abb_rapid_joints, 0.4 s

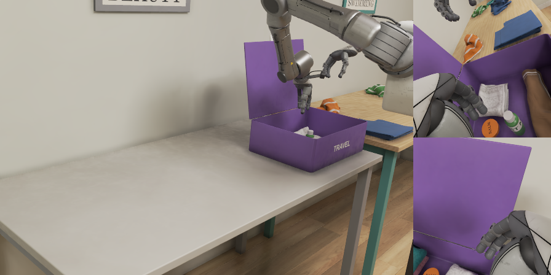R joints 67 99 -80 128 81 -31 62, 560 -355 324, -8 45 -89, 99 -1 -10, 53, tips 13 16 134, 25 85 135, 6 85 135, -11 86 132. L joints 108 28 -131 105 -5 -9 125, 528 -101 205, -5 -3 -100, -44 90 0, 58, tips 13 -14 134, 24 -88 136, 6 -88 135, -11 -89 131. Torso joints 825. Base. Camera -478 1556 667, 65 -69 -31, -71 -70 7
T_ROB_R: MoveAbsJ [67.4,99.4,-80.1,127.8,80.7,-31.2,61.8], vmax, fine, tool0;
T_ROB_R: g_MoveTo 52.7;
T_ROB_R: Set_thumb [13.0,16.4,134.1];
T_ROB_R: Set_index [24.9,85.3,135.3];
T_ROB_R: Set_middle [6.4,85.3,135.1];
T_ROB_R: Set_ring [-11.3,86.0,131.5];
T_ROB_L: MoveAbsJ [107.9,27.9,-130.5,105.5,-5.3,-9.2,125.5], vmax, fine, tool0;
T_ROB_L: g_MoveTo 58.3;
T_ROB_L: Set_thumb [12.6,-13.7,133.6];
T_ROB_L: Set_index [24.4,-88.2,135.5];
T_ROB_L: Set_middle [6.1,-88.2,135.0];
T_ROB_L: Set_ring [-11.2,-88.6,131.4];
Set_torso [824.7];
Set_base [0.0,0.0,0.0];

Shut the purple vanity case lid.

T_ROB_R: MoveAbsJ [76.6,98.7,-78.3,125.8,92.6,-36.4,59.6], vmax, fine, tool0;
T_ROB_R: g_MoveTo 50.0;
T_ROB_R: Set_thumb [13.3,17.2,134.1];
T_ROB_R: Set_index [24.8,83.2,135.3];
T_ROB_R: Set_middle [6.4,84.4,135.1];
T_ROB_R: Set_ring [-11.3,84.4,131.5];
T_ROB_L: MoveAbsJ [107.9,32.6,-131.6,108.1,-10.0,-8.3,127.1], vmax, fine, tool0;
T_ROB_L: g_MoveTo 58.6;
T_ROB_L: Set_thumb [13.1,-14.0,133.6];
T_ROB_L: Set_index [24.4,-88.4,135.5];
T_ROB_L: Set_middle [6.1,-87.6,135.0];
T_ROB_L: Set_ring [-11.1,-88.1,131.4];
Set_base [0.0,0.2,0.0];
